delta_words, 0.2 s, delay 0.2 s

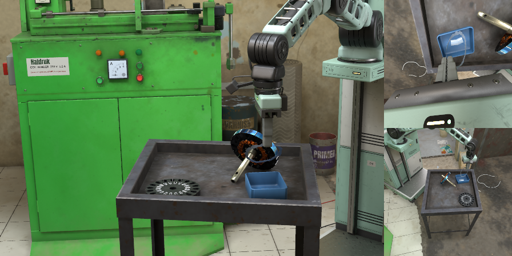R 170 458 1472, 0 100 0, -4 0 100, 1. Camera 610, -1 27 96, 100 2 0

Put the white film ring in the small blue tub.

R right 4 down 65 away 12 close 1
